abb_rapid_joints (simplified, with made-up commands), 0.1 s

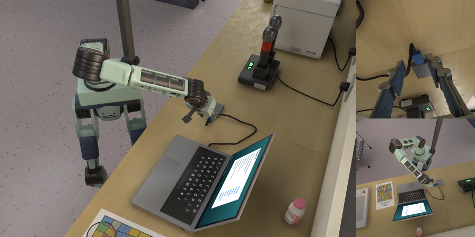R joints 4 60 70 106 147 -48 112, 272 420 69, -38 32 -87, -63 -77 -1, 44. Torso joints 395. Camera 1216 119 1074, -68 13 -72, 19 98 0
MoveAbsJ [4.4,59.6,69.5,106.2,147.1,-48.3,111.8], v10, fine, tool0;
g_MoveTo 43.8;
Set_torso [395.1];

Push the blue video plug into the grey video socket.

MoveAbsJ [4.6,61.6,69.7,105.3,147.3,-49.1,110.1], v80, fine, tool0;
g_MoveTo 44.4;
